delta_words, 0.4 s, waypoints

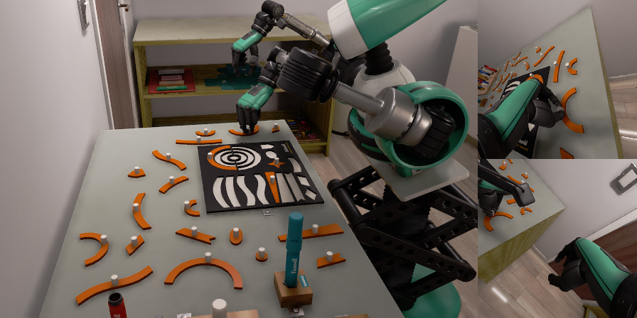R 21 435 1393, 0 100 0, -92 0 -39, 15, tips 15 25 124, 15 68 125, 6 44 74, -9 40 65, -21 39 59. L 29 527 1147, 0 100 1, 79 -1 61, 0, tips 15 -36 124, 16 -57 126, 7 -43 70, -9 -40 61, -21 -39 55. Base. Camera 550, 0 48 88, 100 0 0

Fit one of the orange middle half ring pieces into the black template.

R right 0 open 1t500500500i500500500m500500500r500499500l500500500 L up 6t501493498i501508498m500500495r499499496l500499498 B500500500
